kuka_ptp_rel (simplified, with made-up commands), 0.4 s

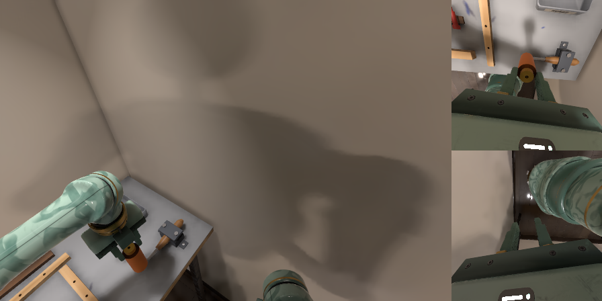R joints -12 12 -35 121 46 -127 12, 213 -120 872, 1 0 -100, -94 34 -1, 33. L joints 34 40 -47 116 98 -131 -33, 368 209 990, 0 0 -100, 71 -70 0, 36. Torso joints 473. Base. Camera 112 -7 1518, 74 -6 -66, -8 -100 0

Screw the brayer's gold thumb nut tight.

R: PTP_REL {A1 -0.01, A2 -0.05, A3 0.04, A4 0.06, A5 0.05, A6 -0.13, A7 0.03}
L: PTP_REL {A1 2.38, A2 1.47, A3 -3.20, A4 0.09, A5 -0.33, A6 2.95, A7 50.50}
